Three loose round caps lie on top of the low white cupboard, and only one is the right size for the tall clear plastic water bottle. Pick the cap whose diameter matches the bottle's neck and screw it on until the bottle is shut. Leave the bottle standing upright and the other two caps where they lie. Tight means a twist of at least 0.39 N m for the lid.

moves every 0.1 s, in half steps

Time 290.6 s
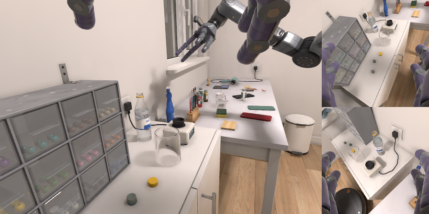C519 R534511474434557452459526587151t522413676i522587676m478587676r478413676e665522464 L504496306484558580596528499151t522588676i522412676m478412676r478588676e585528219

hold
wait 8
R499500498t500501500i500499500m500499500r500501500 L501502502499498498500t500499500i500501500m500501500r500499500
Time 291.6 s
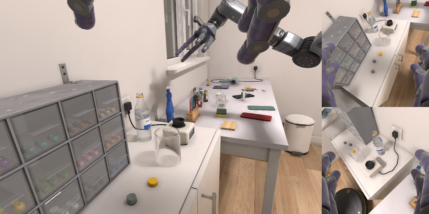C519 R534511474434557452459526587151t522413676i522587676m478587676r478413676e665522464 L504496306484558580596527500151t522588676i522412676m478412676r478588676e585528219

R496506493501502502500t500509500i500491500m500491500r500509500 L500516508503492489500t500491500i500509500m500509500r500491500
R492514488502504506500t500512500i500488500m500488500r500512500 L499532519504484478500t500488500i500512500m500512500r500488500
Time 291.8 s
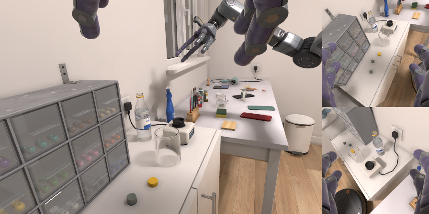C519 R533512473433557452459525588144t522418676i522581677m478581677r478419677e665522463 L504498307484558580598522504145t522582676i522418676m478418676r478582676e586529219

R489520482500504508500t500511500i500489500m500489500r500511500 L498548530507476467500t500489500i500511500m500511500r500489500
R485522477500504508500t500508499i500490499m500490499r500510499 L498558538509468458500t500492500i500511500m500511500r500489500
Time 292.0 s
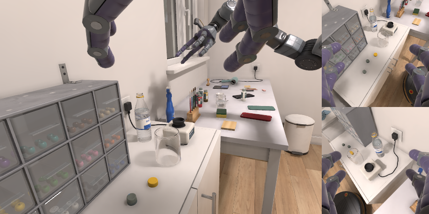C519 R531514470430555453460524588130t522425676i522574676m478574676r478426676e667525462 L503504311484558580599507514131t522575676i522425676m478425676r478575676e587530219

R482526474503506510500t500505500i500489500m500489500r500511500 L498570546511462449500t500495500i500511500m500511500r500489500
R479530469501508512500t500505500i500489500m500489500r500511500 L496576553511458443500t500495500i500511500m500511500r500489500
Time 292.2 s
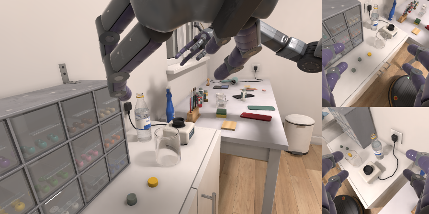C519 R529517468427553456461521590119t522429676i522567676m478567676r478433676e668527460 L503512316484559579595487529120t522571676i522432676m478432676r478568676e590531219

R476536465502510514500t500506500i500489500m500489500r500511500 L495580555513456440500t500494500i500511500m500511500r500489500
R475542461502510514500t500508500i500496500m500496500r500504500 L495578557513454440500t500493500i500511500m500511500r500489500
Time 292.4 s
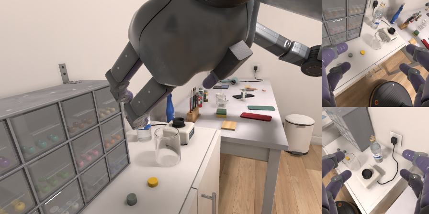C519 R526521464423549459463519591109t522433676i522561676m478561676r478439676e670531457 L502521322484559579583464543110t522567676i522439676m478439676r478561676e591532220

R471546456502510516500t500508500i500496500m500496500r500504500 L495574555502454439500t500492500i500512500m500512500r500489500
R468548453503512518500t500498500i500497500m500497500r500503500 L493566556490456441500t500492500i500512500m500512500r500488500
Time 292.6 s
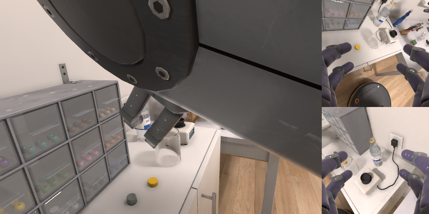C519 R524525460420546461465517592104t522437676i522561676m478561676r478439676e672535452 L502527327485561578569451553101t522564676i522444676m478444676r478556676e590532219

R468548453503512518500t500505501i500484500m500484500r500516500 L490560555483456445500t500491500i500512500m500512500r500488500
R469548455502512516500t500504500i500499500m500499500r500501500 L490556553480458450500t500491500i500512500m500512500r500488500e419454500
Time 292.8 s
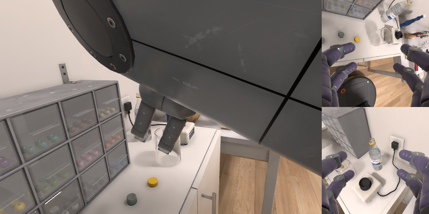C519 R519531454415540466469513594095t522438677i522552676m478552676r478448676e673540447 L501536334487571569542441569085t522557676i522453676m478453676r478547676e582526218

R470542461504510515500t500508500i500495500m500495500r500505500 L491550548481458455500t500491500i500512500m500512500r500488500e421464514
R473538464504510513500t500502500i500507500m500507500r500493500 L489544543481460462500t500491500i500505500m500505500r500495500e429486530
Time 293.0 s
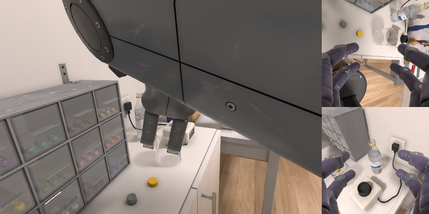C519 R516536450412536470472510595092t522442676i522553676m478553676r478447676e674544443 L500542339489578562521441578072t522551676i522460676m478460676r478540676e573522219

R474538466502510514500 L488544541480460464500t500489500i500505500m500505500r500495500e441524558
R474540466502510514500t500499500 L486548547480456464500t500488500i500504500m500504500r500496500e443538578
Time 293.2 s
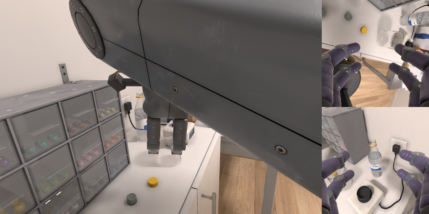C519 R513540446409531474475508596096t522442677i522557676m478557676r478443676e674547438 L499547343492584554500446584064t522544676i522461676m478461676r478539676e566524226

R469542465502510514500 L484554554478452465500t500497500i500502500m500502500r500498500e442532583
R468542465504510513500 L483560557474446466500t500494498i500513497m500513497r500487497e442526591
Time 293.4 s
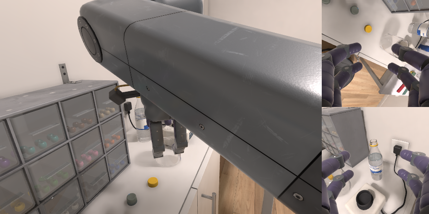C519 R510543443407528476477506597097t522442676i522558676m478558676r478442676e674551433 L497552348494588547483452586058t522540676i522463676m478463676r478537676e560528235

R466542468504510513500 L481566559472440466500t500496500i500501500m500501500r500499500e445526602
R469538471502510514500 L480568562471438469500t500491499i500510498m500510498r500490498e447514602
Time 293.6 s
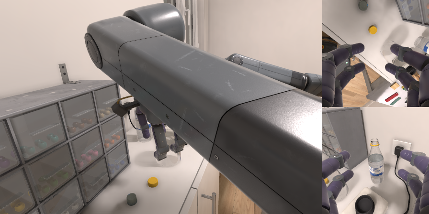C519 R505549439404522481481503598097t522442676i522558676m478558676r478442676e672554427 L495561355498594534452469582049t522537676i522468675m478468675r478532675e554531246

R471534477501510512500 L477572560470438473500t500498501i500495501m500495501r500505501
R473528485503508510500 L477568552471440479500
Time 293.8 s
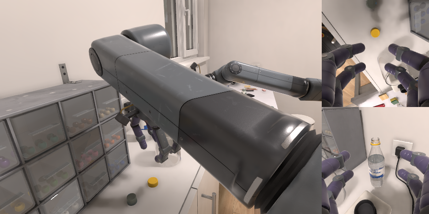C519 R502552437403518484484502599097t522442676i522558676m478558676r478442676e670556422 L492569361501597522432484571046t522534676i522469675m478469675r478531675e549532258

R474524489502508508500 L481564545473446485500
R479518493502506508500 L484552533478456489500
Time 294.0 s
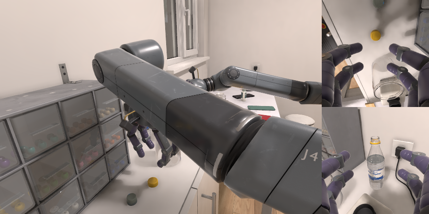C519 R499554436402516487487501599097t522442676i522558676m478558676r478442676e668558418 L491576366503599513419495558051t522535676i522465676m478465676r478535676e546533268

R484514494502504506500 L490540525484466494500
R491510498 L494524514489480497500
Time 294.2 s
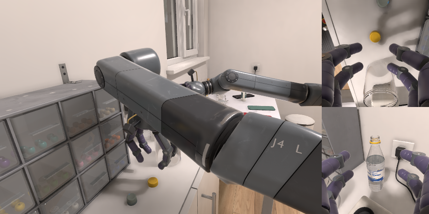C519 R498555436402514488488500599097t522442676i522558676m478558676r478442676e667558417 L490579367504600509413499550052t522535676i522465676m478465676r478535676e545533274

R496504499
hold
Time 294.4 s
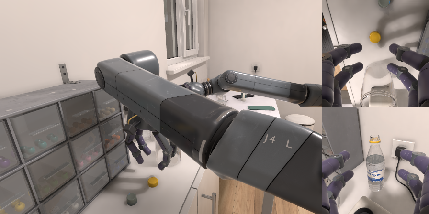C519 R497556436402514488488500599097t522442676i522558676m478558676r478442676e667559417 L489581368504600506412501547052t522535676i522465676m478465676r478536676e544532276

hold
R502498499
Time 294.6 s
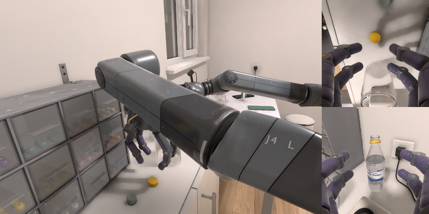C519 R497556436402514488488500599097t522442676i522558676m478558676r478442676e666559417 L489580368504600507412500548052t522535676i522465676m478465676r478536676e544532276

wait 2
R501500502
hold
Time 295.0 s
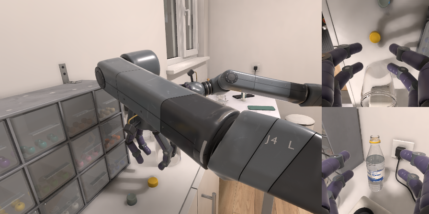C519 R498556436402514488488500599097t522442676i522558676m478558676r478442676e667559417 L489580368504600507412500548052t522535676i522465676m478465676r478536676e544532276

hold
R487506499t500502500i500499500m500499500r500501500 L502514499t500498500i500501500m500501500r500499500
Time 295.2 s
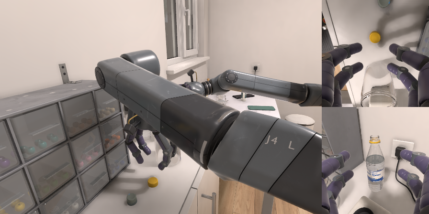C519 R497556436402514488488500599097t522442676i522558676m478558676r478442676e667559417 L489581368504600507412500548052t522535676i522465676m478465676r478536676e544532276

R474514497t500506500i500491500m500491500r500509500 L502530499t500497499i500504499m500504499r500496499
R459520495i500490500m500490500r500510500 L501540498t500489497i500514497m500514497r500486497
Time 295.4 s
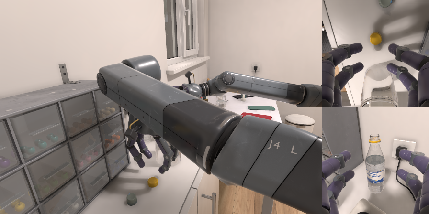C519 R494558436402514488488500599089t522445676i522554676m478554676r478446676e664559417 L490585368504600507412500548047t522533676i522467675m478467675r478533675e545533276

R451524495t500503500i500496500m500496500r500504500 L499540498t500497500i500503500m500503500r500497500
R448522494t500502500i500496500m500496500r500504500 L501538498t500491498i500512497m500512497r500488497
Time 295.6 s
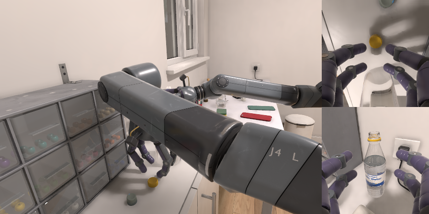C519 R488560435402514488488500599084t522447676i522550676m478550676r478450676e659559417 L489589367504600507412501548037t522528675i522473674m478473674r478528674e546534275

R453518494t500504500r500502500 L502532499t500504502i500495502m500495502r500505502e511514501
R457514495 L502526499t500504501
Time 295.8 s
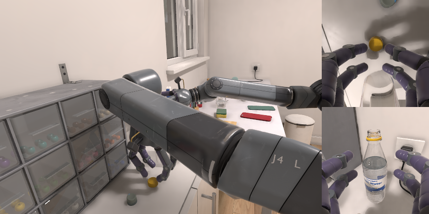C519 R483562435402514488488500599080t522449676i522549676m478549676r478451676e654558417 L490592367504600507412501548035t522528675i522474675m478474675r478527675e547535276

R463510496t500502499i500497499m500497499r500503499 L500524500r500507502
R470506496t500506499i500489499m500489499r500511499 L500518500
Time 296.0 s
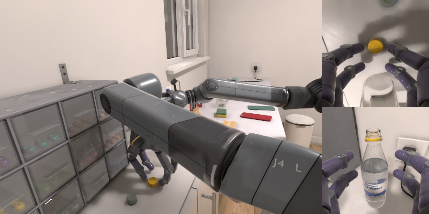C519 R480563434402514488488500599078t522451676i522548676m478548676r478452676e650558417 L490594367504600507412500548043t522531676i522469676m478469676r478531676e547536276

R478504496500502500500t500501500i500501500m500501500r500500499 L500514500
R489500499i500503500m500503500r500497500 L500508500
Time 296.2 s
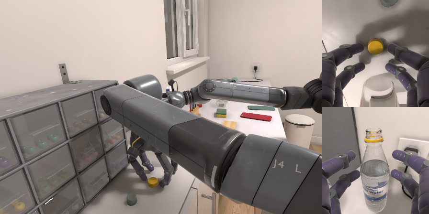C519 R477564434402514488488500599070t522454676i522542676m478542676r478457675e647558416 L490595367504600507412500548044t522531676i522469676m478469676r478531676e547536276

hold
hold
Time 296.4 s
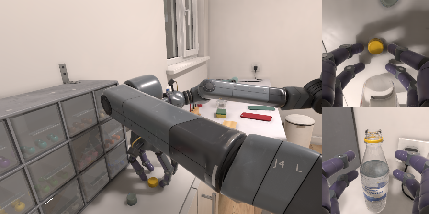C519 R477564434402514489489500599077t522452676i522548676m478548676r478452676e647558416 L490595367504600506412500548044t522531676i522469676m478469676r478532676e547536276

Ri500501500m500501500
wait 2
R498502499
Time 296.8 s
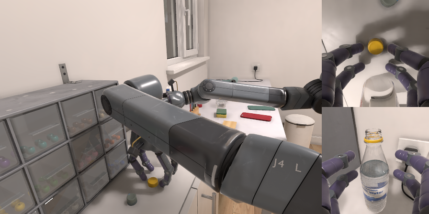C519 R477564434402514489489500599077t522452676i522548676m478548676r478452676e647558415 L490595367504600506412500548044t522531676i522469676m478469676r478532676e547536276

hold
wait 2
Rt500508499i500492500m500492500r500508500 L500504500t500492500i500508500m500509500r500492500
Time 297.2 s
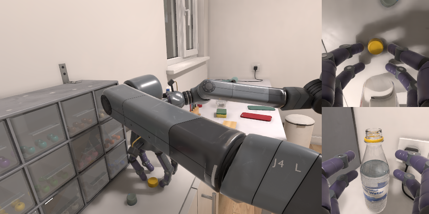C519 R477564434402514489489500599077t522452676i522548676m478548676r478452676e647558415 L490595367504600506412500548044t522531676i522469676m478469676r478532676e547536276

R498500501t500512499i500488500m500488500r500512500 L499502498t500489500i500511500m500512500r500488500
Rt500512500i500488500m500488500r500512500 Lt500488500i500512500m500512500r500488500
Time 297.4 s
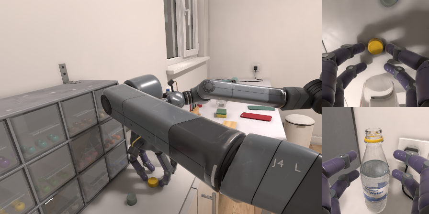C519 R477564434402514489489500599069t522456676i522545676m478545676r478455676e646558415 L490595367504600506412500548038t522528676i522471676m478472676r478528676e547536276

Rt500511500i500488500m500488500r500512500 Lt500495500i500505500m500506500r500495500
Rt500511500i500488500m500501500r500498500 L502504499t500499500i500502500m500501500
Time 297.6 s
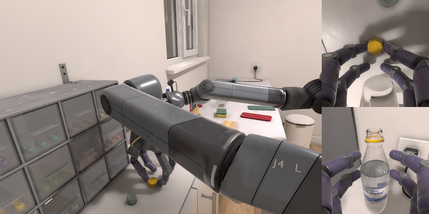C519 R476564434402514489489500599051t522466676i522535676m478538676r478461676e646558415 L489595367504600507412500548028t522523677i522475676m478481676r478520676e547536276

Rt500512500i500488500m500501500 Lt500494497i500509497m500507497r500493497
Rt500499500i500499500m500496499r500504499 Lt500488495i500517494m500515494r500485494
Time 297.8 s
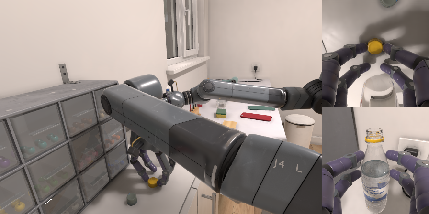C519 R476564434402514489489500599037t522472676i522529676m478539676r478459676e646558415 L490595367504600507412500548028t522523676i522476676m478482676r478519675e547536276

Rt500502498i500494497m500485497r500514497 Lt500484494i500522492m500520492r500481492
Rt500508496i500486494m500477494r500522495 Li500522492m500514494
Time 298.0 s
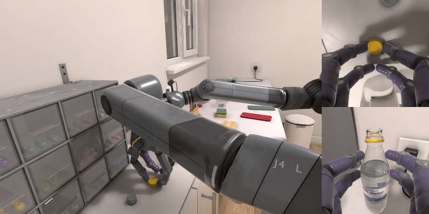C519 R476564434402514489489500599038t522471676i522528676m478537676r478461676e646558415 L490595367504600506412500548026t522521676i522476676m478492671r478508671e547536276

Rt500513496i500483494m500476494r500524495 L500500500t500484494i500523491m500509496
Ri500486495 L500486500i500523492r500492497
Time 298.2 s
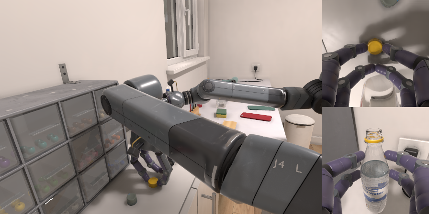C519 R476564434402514489489500599035t522472675i522526674m478536675r478462675e646558415 L490595367504600506412500548026t522521676i522476676m478493671r478508671e547536276

Rt500510497r500523495 L500468500502498499500
Ri500486496 L501454502500492500500
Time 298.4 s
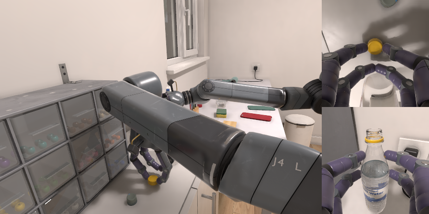C519 R476564434402514489489500599034t522473675i522526674m478536675r478463675e646558415 L490592367504600507412500547026t522521676i522476676m478493671r478508671e547536275

R501500498 L501450504500486500500
R502494493 L497442505498472501500e484480500
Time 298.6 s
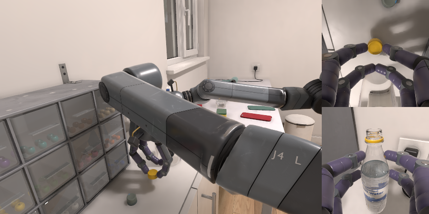C519 R476564433402514489489500599034t522473675i522526674m478536675r478463676e646558415 L490587368504600507409500543026t522521676i522477676m478493671r478508671e546535275

R506488484 L495430505496458499500e476470503
R511484466 L494414508496444499500e468462505
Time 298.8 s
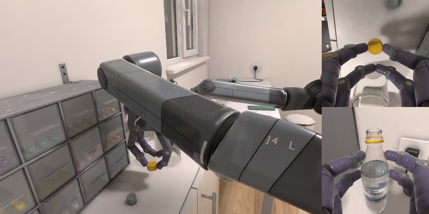C519 R477564433402514489489500599034t522473675i522526674m478536675r478463676e647558413 L489581368502600507405500532026t522521676i522477676m478493671r478508671e543532275

R516486452 L494400508496434499500e462454506
R518490445 L494388510498426499500e454436507
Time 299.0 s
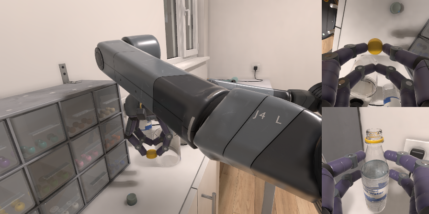C519 R479562427402514489488500599034t522473675i522526674m478536675r478463676e648560409 L488569369501600505400500503026t522521676i522477676m478493671r478508671e539527276

R518492447 L496384516498420499500e450420508
R516496452 L497386526498418499500e449410518
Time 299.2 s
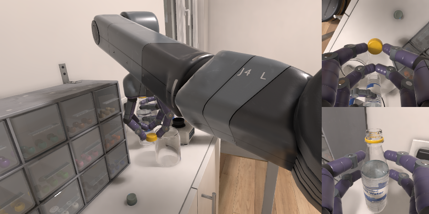C519 R481561421402514489489500599034t522473675i522526674m478536675r478463676e650561403 L488556371499600504404500473026t522521676i522477676m478493671r478508671e534518276

R513498459 L499390540498420499500e453406532
R512498470 L501402556498420501500e460404544
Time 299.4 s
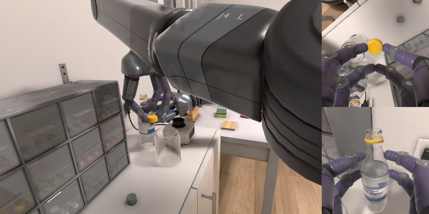C519 R482561417402514489489500599034t522473675i522526674m478536675r478463676e652562399 L487544375498600503416500445026t522521676i522477676m478493671r478508671e529508279

R509498479 L503414572498418501500e469402561
R505498488 L499430585501418502500e480412576
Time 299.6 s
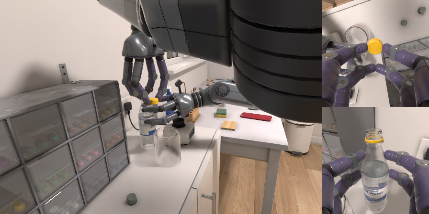C519 R483562414402514489489500599034t522473675i522526674m478536675r478463676e653562396 L487535382497600501437499422026t522521676i522477676m478493671r478508671e525497286

L490442592501420504500e494434591
R500498500 L479460589503424503500
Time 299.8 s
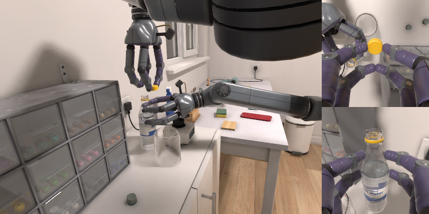C519 R483561413402514489489500599034t522473675i522526674m478536675r478463676e653563396 L487530390495600500456498410026t522521676i522477676m478493671r478508671e524489296

L471474583503430503500
L467490569503440503500
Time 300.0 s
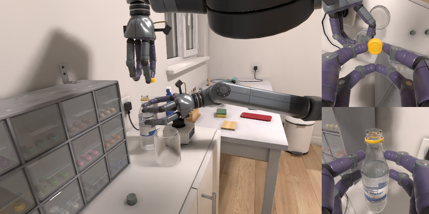C519 R483562414402514489489500599034t522473675i522526674m478536675r478463676e653563396 L483525402495600499490498401026t522521676i522477676m478493671r478508671e526485307

L468498557504450505500
L473502543504462505500
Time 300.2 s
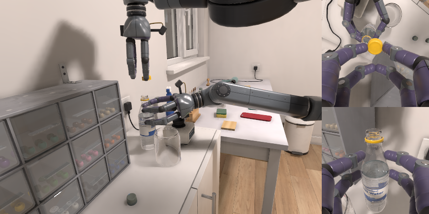C519 R483562414402514489489500599034t522473675i522526674m478536675r478463676e653563396 L480525407494600498505499400026t522521676i522477676m478493671r478508671e529482316

L479502529501472504500
L489502513501486504500
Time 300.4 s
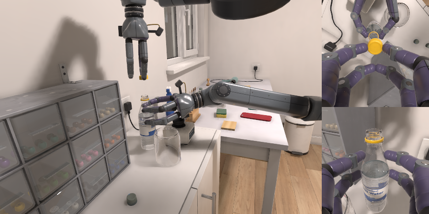C519 R483561414402514489489500599034t522473675i522526674m478536675r478463676e653563396 L477525411493600497521499402026t522521676i522477676m478493671r478508671e531479321

hold
L500502500502500501500
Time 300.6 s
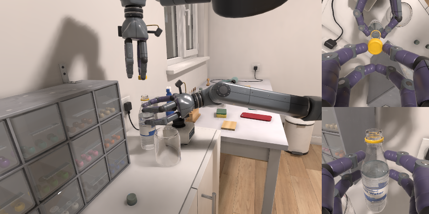C519 R483562414402514489489500599034t522473675i522526674m478536675r478463676e653563396 L476525412492600498522499402026t522521676i522477676m478493671r478508671e531479322

hold
L502500499
